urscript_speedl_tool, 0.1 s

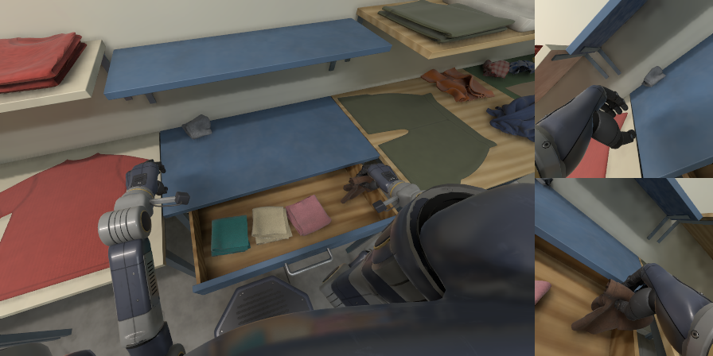R 346 606 400, -12 91 40, -24 -41 88, 10, tips 16 34 124, 22 59 128, 5 58 127, -12 55 121, -27 49 109. L -317 499 330, -14 89 44, 26 47 -84, 41, tips 15 -19 125, 21 -74 125, 4 -75 125, -12 -75 122, -28 -77 110. Base. Head -18 56. Camera 1431, 0 83 56, 100 0 0

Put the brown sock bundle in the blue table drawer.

speedl(in_tool([-0.002, 0.011, 0.020, -0.01, -0.02, 0.00]), a=5) # right
rq_move(255) # right
set_thumb([0.000, 0.000, 0.000]) # right
set_index([0.000, 0.000, 0.000]) # right
set_middle([0.000, 0.000, 0.000]) # right
set_ring([0.000, 0.000, 0.000]) # right
set_little([0.000, 0.000, 0.000]) # right
speedl(in_tool([0.003, 0.000, 0.000, 0.00, 0.00, 0.00]), a=5) # left
rq_move(146) # left
set_thumb([0.000, 0.000, 0.000]) # left
set_index([0.000, 0.000, 0.000]) # left
set_middle([0.000, 0.000, 0.000]) # left
set_ring([0.000, 0.000, 0.000]) # left
set_little([0.000, 0.000, 0.000]) # left
set_base([0.000, 0.000, 0.00])
set_head([0.00, 0.00])
